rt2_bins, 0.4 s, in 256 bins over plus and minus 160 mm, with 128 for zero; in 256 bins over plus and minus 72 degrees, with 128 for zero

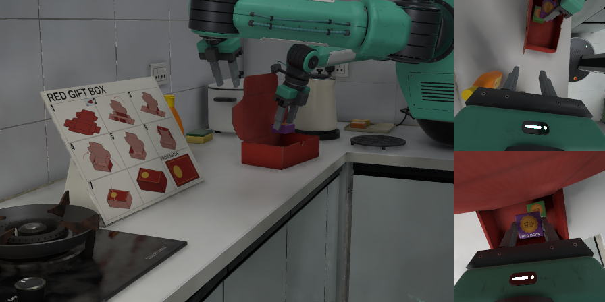R 581 -29 105, 31 0 -95, 1 -100 0, 51. L 607 195 246, 2 -38 -93, -100 -8 1, 44. Base. Camera -484 1497 400, 63 -75 -20, -77 -64 0

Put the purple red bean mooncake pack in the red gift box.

0 136 175 126 128 128 134 144 128 129 128 128 128 128 153 128 128 128
